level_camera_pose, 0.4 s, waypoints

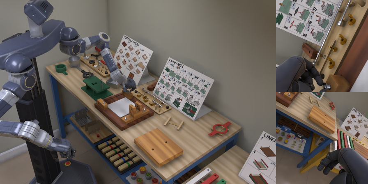R -336 965 922, 0 100 0, 92 0 39, 44, tips 15 17 124, 24 77 125, 6 77 126, -10 40 66, -21 39 59. L -53 1096 1694, -16 92 37, -92 0 -40, 2, tips 18 -34 107, 18 -58 108, 7 -44 67, -10 -42 60, -22 -40 54. Base. Camera 1172, 1 54 84, 100 -1 0
R416741481500600500592500539044t500500500i500500500m500500500r500500500l500500500 L487774673484592537408500460002t500500500i500500500m500500500r500500500l500500500 B500500500

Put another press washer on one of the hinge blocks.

Rm500499500 L487776673484592537408500460000t500497499i500503499
